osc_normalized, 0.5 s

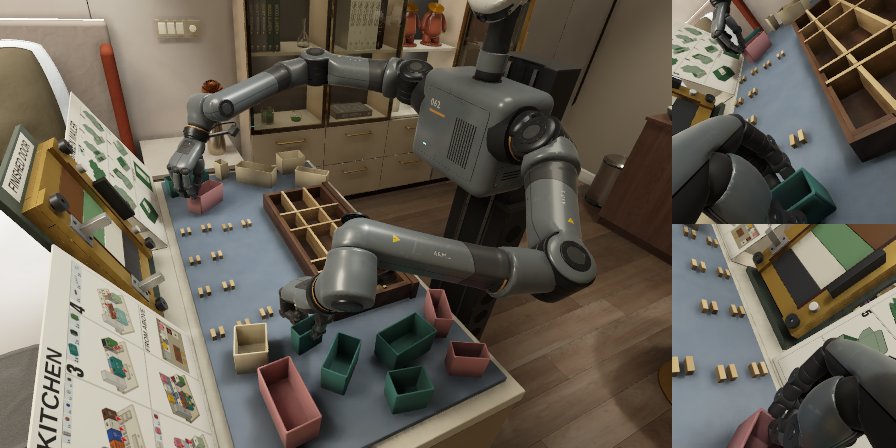R 712 -265 80, 1 2 -100, 75 66 2, 0, tips 17 38 123, 24 53 124, 6 53 124, -14 43 56. L 609 252 68, 0 -1 -100, -23 97 -1, 27, tips 16 -24 124, 25 -68 125, 6 -68 125, -13 -40 67. Base. Camera 826 705 632, -41 -72 -56, -89 45 7

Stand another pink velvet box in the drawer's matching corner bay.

[0.019, 0.012, -0.039, 0.000, 0.000, 0.000, 1.00, -0.013, -0.085, 0.031, 0.006, 0.058, 0.021, 0.000, 0.038, 0.019, 0.000, 0.000, 0.000, 0.000, 0.000, 0.000, 0.000, 0.000, 0.000, 0.79, 0.000, -0.062, -0.012, -0.007, 0.035, -0.009, 0.000, 0.027, -0.006, 0.000, -0.001, -0.028, 0.000, 0.000, 0.000]
